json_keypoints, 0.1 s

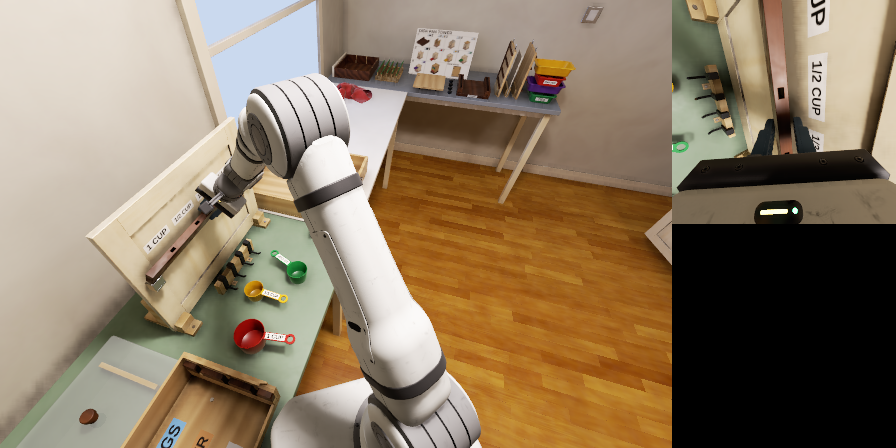R 662 329 272, 34 58 -74, 39 63 67, 26. Base. Camera 2 131 838, 67 -17 -72, -24 -97 0
{"arm": {"points": [621.6, 258.9, 360.2, 653.0, 314.5, 256.0, 671.0, 343.6, 287.2]}, "base": [0.0, 0.0, 0.000]}

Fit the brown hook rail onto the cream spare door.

{"arm": {"points": [614.9, 247.3, 350.2, 654.0, 314.8, 256.1, 669.5, 339.8, 291.9]}, "base": [-0.3, 0.0, 0.000]}
